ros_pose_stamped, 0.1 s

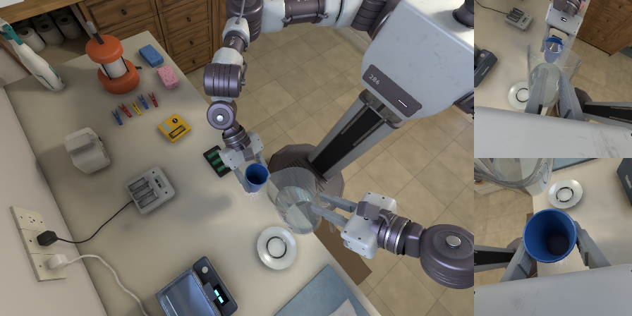R 577 -27 128, -4 74 -67, 100 5 0, 62. L 547 104 268, 17 -75 -63, -98 -22 0, 22. Camera 789 78 760, -30 -29 -91, -80 59 7
right_pose: {position: {x: 0.5775, y: -0.0273, z: 0.1284}, orientation: {x: -0.630, y: -0.661, z: -0.281, w: 0.296}}
right_gripper: {position: 0.0625}
left_pose: {position: {x: 0.5466, y: 0.1041, z: 0.2682}, orientation: {x: 0.706, y: -0.564, z: 0.332, w: 0.268}}
left_gripper: {position: 0.0217}

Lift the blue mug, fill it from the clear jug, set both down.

right_pose: {position: {x: 0.5770, y: -0.0273, z: 0.1290}, orientation: {x: -0.630, y: -0.661, z: -0.281, w: 0.296}}
right_gripper: {position: 0.0483}
left_pose: {position: {x: 0.5463, y: 0.1035, z: 0.2693}, orientation: {x: 0.705, y: -0.564, z: 0.334, w: 0.270}}
left_gripper: {position: 0.0005}
